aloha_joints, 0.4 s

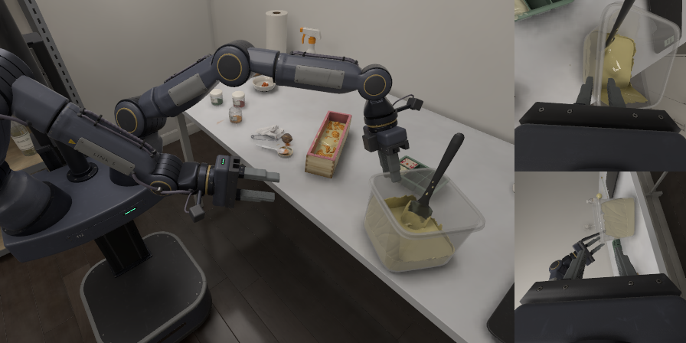R joints -51 58 -8 89 -4 -33 87, 520 305 197, 63 76 -17, -12 -12 -99, 50. L joints 29 48 -8 33 5 65 24, 640 579 158, 45 2 -89, 80 -46 39, 25. Torso joints 503. Camera 873 6 654, -60 45 -66, 62 78 -3
[0.511, 0.846, -0.141, 0.568, 0.082, 1.142, 0.425, 0.23, -0.896, 1.018, -0.145, 1.561, -0.076, -0.576, 1.527, 0.45, 0.503]

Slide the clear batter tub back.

[0.515, 0.847, -0.137, 0.570, 0.085, 1.141, 0.420, 0.36, -0.896, 1.020, -0.145, 1.558, -0.077, -0.576, 1.527, 0.45, 0.503]
